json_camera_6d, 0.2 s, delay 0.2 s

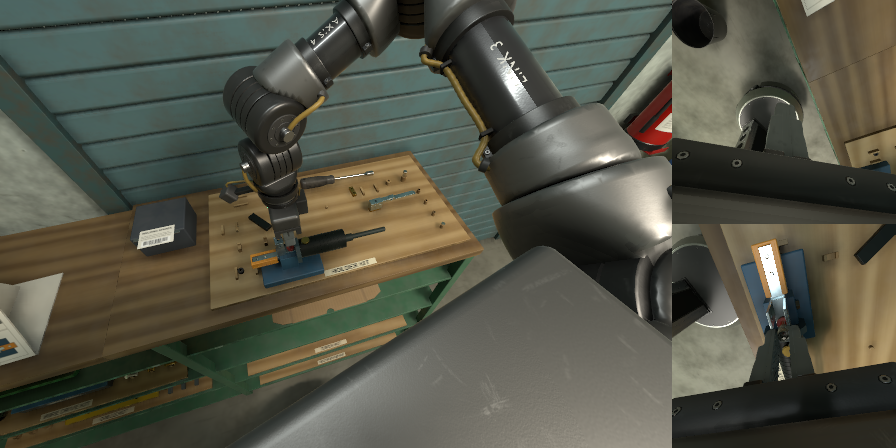R -99 26 574, 0 62 79, -29 -75 59, 13. L -499 188 361, 0 62 79, 36 -73 57, 0. Base. Head -30 52. Camera 592, 0 -62 -79
{"right": {"position": [-0.099, 0.026, 0.574], "rotation": [-0.958, 0.221, -0.180, -0.285, -0.753, 0.592], "gripper": 0.013}, "left": {"position": [-0.499, 0.188, 0.361], "rotation": [-0.932, -0.284, 0.225, 0.362, -0.735, 0.573], "gripper": 0.000}, "base": [0.000, 0.000, 0.000], "head": [-0.523, 0.905]}

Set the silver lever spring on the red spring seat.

{"right": {"position": [-0.099, 0.032, 0.582], "rotation": [-0.959, 0.221, -0.179, -0.285, -0.753, 0.593], "gripper": 0.000}, "left": {"position": [-0.499, 0.188, 0.361], "rotation": [-0.932, -0.284, 0.225, 0.362, -0.735, 0.573], "gripper": 0.000}, "base": [0.000, 0.000, 0.000], "head": [-0.522, 0.905]}
